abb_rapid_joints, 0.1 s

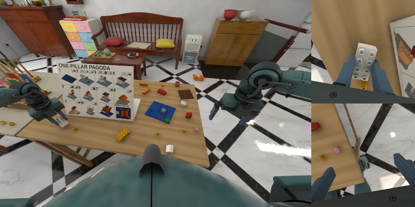R joints 103 75 -105 125 -88 86 -116, 358 -307 145, 0 0 -100, -26 -97 0, 110. L joints 85 74 -102 84 -90 73 -118, 441 494 46, 1 1 -100, 78 -62 0, 31. Torso joints 318. Base. Head -1 46. Camera 110 -2 507, 69 -2 -72, -3 -100 0
T_ROB_R: MoveAbsJ [103.3,74.7,-104.9,124.8,-88.1,86.3,-115.7], vmax, fine, tool0;
T_ROB_R: g_MoveTo 110.0;
T_ROB_L: MoveAbsJ [85.0,74.3,-101.8,84.1,-90.3,72.8,-118.2], vmax, fine, tool0;
T_ROB_L: g_MoveTo 30.6;
Set_torso [318.4];
Set_base [0.0,0.0,0.0];
Set_head [-1.5,46.0];

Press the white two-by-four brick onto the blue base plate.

T_ROB_L: MoveAbsJ [87.9,77.5,-100.0,95.6,-92.3,77.7,-108.6], vmax, fine, tool0;
T_ROB_L: g_MoveTo 0.5;
Set_base [-0.1,0.0,0.0];
